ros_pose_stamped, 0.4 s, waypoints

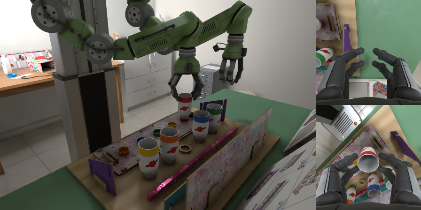R 388 139 965, 0 0 -100, 63 78 0, 48, tips 19 -32 146, 18 32 146, -18 32 146, -18 -32 147. L 466 340 999, 0 0 -100, 0 100 0, 19, tips 18 18 146, 18 -17 146, -18 -18 146, -18 17 146. Base. Camera 841 -478 1257, -64 66 -40, 72 70 -1
right_pose: {position: {x: 0.3875, y: 0.1392, z: 0.9647}, orientation: {x: -0.333, y: -0.943, z: -0.002, w: 0.001}}
right_gripper: {position: 0.0476}
right_thumb: {thumb_x: 0.0185, thumb_y: -0.0319, thumb_z: 0.1463}
right_index: {index_x: 0.0184, index_y: 0.0318, index_z: 0.1463}
right_middle: {middle_x: -0.0184, middle_y: 0.0316, middle_z: 0.1463}
right_ring: {ring_x: -0.0184, ring_y: -0.0321, ring_z: 0.1465}
left_pose: {position: {x: 0.4659, y: 0.3397, z: 0.9986}, orientation: {x: 0.002, y: 1.000, z: -0.001, w: 0.001}}
left_gripper: {position: 0.0193}
left_thumb: {thumb_x: 0.0184, thumb_y: 0.0179, thumb_z: 0.1465}
left_index: {index_x: 0.0184, index_y: -0.0174, index_z: 0.1463}
left_middle: {middle_x: -0.0184, middle_y: -0.0176, middle_z: 0.1463}
left_ring: {ring_x: -0.0184, ring_y: 0.0175, ring_z: 0.1463}
base: {forward: 0.0000, left: 0.0000, turn_left: 0.000}

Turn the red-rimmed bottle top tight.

right_pose: {position: {x: 0.3875, y: 0.1384, z: 0.9646}, orientation: {x: 0.086, y: -0.996, z: -0.002, w: -0.002}}
right_gripper: {position: 0.0480}
right_thumb: {thumb_x: 0.0185, thumb_y: -0.0318, thumb_z: 0.1463}
right_index: {index_x: 0.0184, index_y: 0.0324, index_z: 0.1463}
right_middle: {middle_x: -0.0184, middle_y: 0.0324, middle_z: 0.1463}
right_ring: {ring_x: -0.0184, ring_y: -0.0325, ring_z: 0.1465}
left_pose: {position: {x: 0.4661, y: 0.3398, z: 0.9985}, orientation: {x: 0.002, y: 1.000, z: -0.001, w: 0.001}}
left_gripper: {position: 0.0195}
left_thumb: {thumb_x: 0.0184, thumb_y: 0.0181, thumb_z: 0.1459}
left_index: {index_x: 0.0184, index_y: -0.0178, index_z: 0.1464}
left_middle: {middle_x: -0.0184, middle_y: -0.0179, middle_z: 0.1462}
left_ring: {ring_x: -0.0184, ring_y: 0.0178, ring_z: 0.1464}
base: {forward: 0.0000, left: 0.0001, turn_left: 0.000}
